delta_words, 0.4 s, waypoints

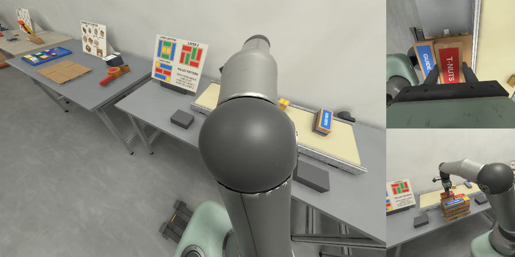R 183 372 418, 0 100 0, 51 0 86, 55. Base. Camera 550, 0 78 63, 100 0 0

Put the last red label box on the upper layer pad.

R down 19 near 1 tipaway 0 close 9 B500500500
